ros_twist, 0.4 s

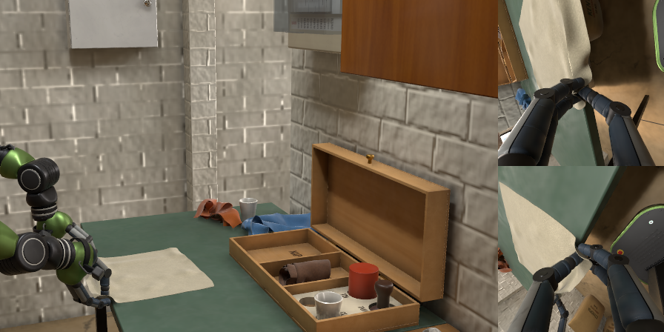R 276 -106 15, 46 29 -84, -71 -44 -54, 0, tips 0 -3 146, 12 4 147, -12 5 147. L 278 112 14, 64 -29 -71, -64 30 -70, 0, tips 0 4 145, 12 -3 147, -12 -1 147. Base. Camera 109 -1396 586, 35 91 -23, 93 -36 0

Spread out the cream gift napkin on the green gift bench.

right_twist: {linear: {x: 0.003, y: -0.001, z: -0.003}, angular: {x: 0.00, y: 0.00, z: 0.00}}
right_gripper: {position: 0.000}
right_thumb: {thumb_x: 0.000, thumb_y: 0.000, thumb_z: 0.000}
right_index: {index_x: 0.000, index_y: 0.000, index_z: 0.000}
right_middle: {middle_x: 0.000, middle_y: 0.000, middle_z: 0.000}
left_twist: {linear: {x: 0.004, y: -0.001, z: 0.000}, angular: {x: 0.00, y: 0.00, z: 0.00}}
left_gripper: {position: 0.000}
left_thumb: {thumb_x: 0.000, thumb_y: 0.000, thumb_z: 0.000}
left_index: {index_x: 0.000, index_y: 0.000, index_z: 0.000}
left_middle: {middle_x: 0.000, middle_y: 0.000, middle_z: 0.000}
cmd_vel: {linear: {x: 0.000, y: 0.000}, angular: {z: 0.000}}
